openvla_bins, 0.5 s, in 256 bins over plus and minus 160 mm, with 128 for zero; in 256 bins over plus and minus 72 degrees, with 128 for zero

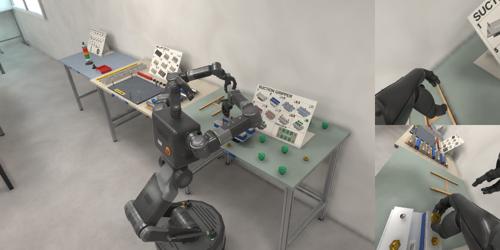R 271 -72 2071, 11 83 55, -29 -50 81, 19, tips 14 30 124, 24 64 125, 5 64 125, -10 41 57, -21 41 52. L 310 -256 2172, 11 83 55, -79 41 -45, 53, tips 15 -13 124, 23 -81 125, 7 -81 125, -10 -40 66, -21 -39 59. Base. Camera 2066, -11 -83 -55

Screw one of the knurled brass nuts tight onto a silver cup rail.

128 127 128 136 187 167 10 129 128 128 128 127 127 128 128 128 128 129 127 128 128 128 128 128 128 128 128 128 142 128 128 128 128 128 128 128 128 128 128 128 128 128 128 128 128 128 128
